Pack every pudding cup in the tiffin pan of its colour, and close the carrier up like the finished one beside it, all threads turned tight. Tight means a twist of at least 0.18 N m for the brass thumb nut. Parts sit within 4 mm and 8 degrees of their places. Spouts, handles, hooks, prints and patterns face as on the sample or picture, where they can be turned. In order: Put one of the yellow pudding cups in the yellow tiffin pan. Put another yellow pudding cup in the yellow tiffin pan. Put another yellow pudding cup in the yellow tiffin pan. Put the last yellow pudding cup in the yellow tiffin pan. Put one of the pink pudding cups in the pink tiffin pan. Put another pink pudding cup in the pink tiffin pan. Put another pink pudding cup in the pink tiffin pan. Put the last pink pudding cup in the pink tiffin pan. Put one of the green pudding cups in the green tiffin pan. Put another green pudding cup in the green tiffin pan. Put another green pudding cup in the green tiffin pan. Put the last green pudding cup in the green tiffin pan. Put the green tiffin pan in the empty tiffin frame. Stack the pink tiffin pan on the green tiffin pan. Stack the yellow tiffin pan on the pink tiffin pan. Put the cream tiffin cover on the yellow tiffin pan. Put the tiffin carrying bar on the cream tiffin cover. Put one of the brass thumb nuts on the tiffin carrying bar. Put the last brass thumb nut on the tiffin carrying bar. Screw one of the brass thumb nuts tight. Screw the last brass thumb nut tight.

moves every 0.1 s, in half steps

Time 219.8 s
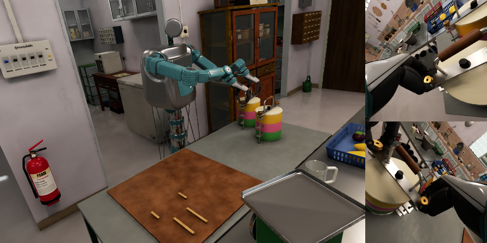C523 R582631621499600500588501453018t515531624i524564625m507564625e504574586 L611631662500600501412500548017t516469624i524438625m505437625e561607735

R501498498498614499500e557512590 L502500501499612502500
R501498498498614499500 L503500499499612502500
R500500500500608500500e548496601 L503500499497608501500
R501500498499600502500e543482605 L503500499497600501500
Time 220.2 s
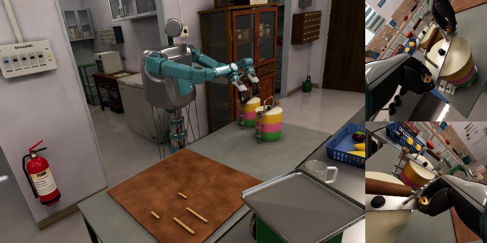C523 R583631621500600501526501403018t515530624i524563625m507563625e514576606 L611631662500600501473499596017t516469624i524437625m505437625e567600742

R501498498497580501500 L504498498497582501500
R498498499498544499500t503513496m499495498 L502498497499546502500
Lt497486496
R499500497 L499498497500502500500
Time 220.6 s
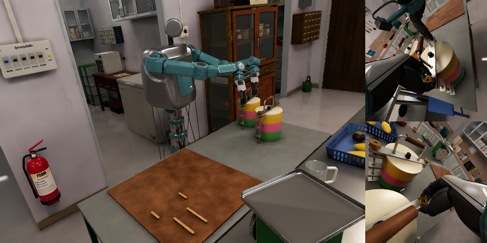C523 R583630621500600500489500401017t516531624i524564625m506562625e519574618 L611631662500600500511500599017t517469624i524437625m505437625e570595737

hold
hold
R499500497500496500500t501508498i499496499m500498499 L502498497500494500500t498491498i500504499m500503499
R499498497500492500500t500501500i500499500m500499500 L502498497500490500500t500499500i500501500m500501500
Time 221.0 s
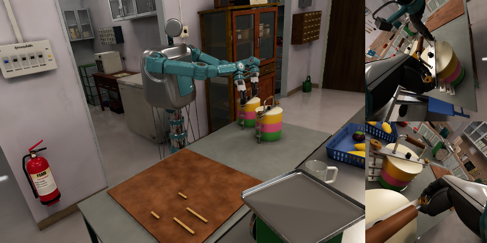C523 R583631621500600500490500400018t516530624i524564625m506562625e518574618 L611631662500600500510500599017t516470624i524437625m505437625e570595737

R499500497500490500500t500499500i500501500m500501500 L502498497500488500500t500501500i500499500m500499500
R501500498500480500500t500499500i500502500m500502500 L502500497502480501500t500501500i499498500m500498500
R501500498500446500500t500499500i500502500m500503500 L501500498502446501500t500501500i500497500m500497500
R501500498500410500500t500499500i500503500m500503500e470494404 L500502500502408501500t500501499i500497500m500497500
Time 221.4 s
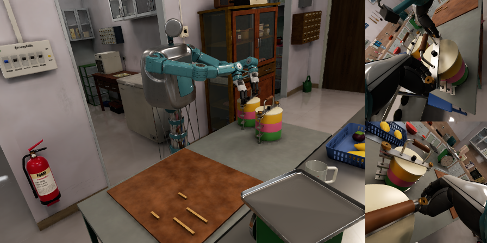C523 R583630621500600500511500401022t516528624i524566625m506564625e516575611 L612630662500600501489499599023t516473625i524435625m505435625e568597740

R498500499500392500500i500501500 L498500499500390500500t500502499
R497500501500386500500t499499499i500501500 L498500496498388499500
R498502499502386501500e444482404 L499500497498388499500
R500500500502388501500m500501500 L501500498500386500500t499500500i500499500m501499500
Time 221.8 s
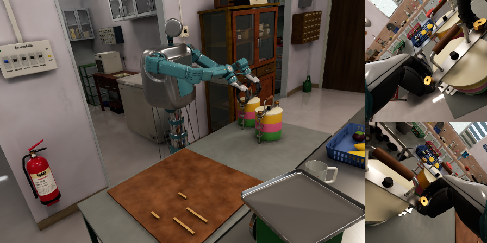C523 R583631621500600499573499431025t516527624i524567625m506566625e507572589 L611631662500600500428500569026t516474624i524433625m505433625e563604740

R500498500502388501500t499499500 L501500498500388500500
R500500500502392501500m500501501e459480451 L500500500500392500500
R501498498501404498500m500501501e476474470 L500500500502404501500
R501498498501418498500 L500500500503416499500
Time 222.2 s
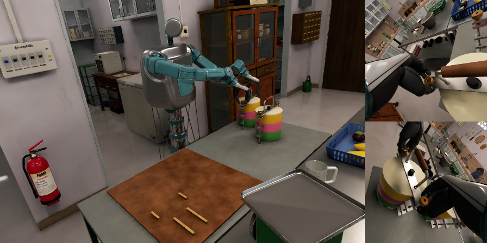C523 R582631621499600499599501511027t515526624i524568626m506567625e498568579 L611630662500600499401500489027t515474624i524432625m506432625e560606723

R503498499503428499500 L498500499503426499500
R503498499503452499500 L498500499502452501500
L498500499502480501500
R499500502498496499500
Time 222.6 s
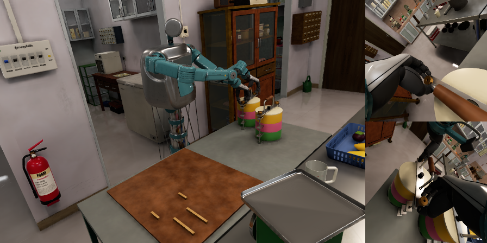C523 R582630620500600500590500544027t515526624i524568625m506568626e498568578 L611630661500600500411500455027t515474624i524432625m506432625e558604713

hold
R501500498500500500500
hold
hold
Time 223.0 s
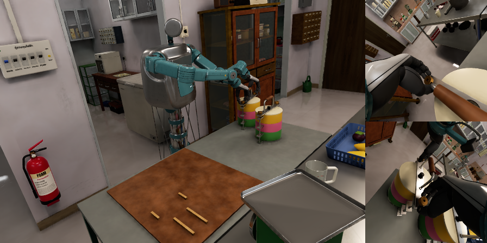C523 R583630620500600500589500545027t515526624i524568625m506568626e498568578 L611630661500600500411500454027t515474624i524432625m506432625e558604713

R501500503500502500500i500498500m500498500 L501502503500504500500t500499500i500501500m500502500
R501500503500506500500t500503501i500495500m500494500 L501502503500506500500t500496500i500505500m500505500
R499500502500510500500i500495500 L500502500500510500500
R500500500500518500500t500504501i500494500m500494500 L500500500500520500500t500496500i500505500m500505500
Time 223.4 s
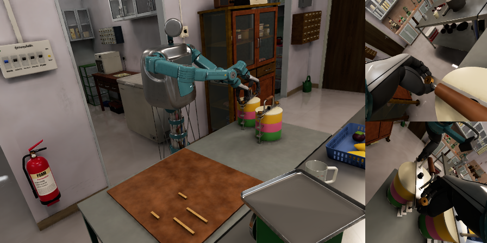C523 R583630621500600500591500542023t515527624i524565626m506564626e498567578 L611631662500600500410500457022t515472624i524435625m506435625e558604714

R498502499499542502500t500505500i500494500m500500499e498510499 L500500500500544500500t500501500i500505500m500500499
R497502501499566502500t500502499i499499499m500497498 L500500500500566500500i500503500m500499500
R498502499500584500500t501507498i499497499m500494498 L499500502499580502500t499495499i499502499m500503499
R499502497500598500500t501511497i498495498m500490497 L499500502499596502500t500488497i499504498m500506498
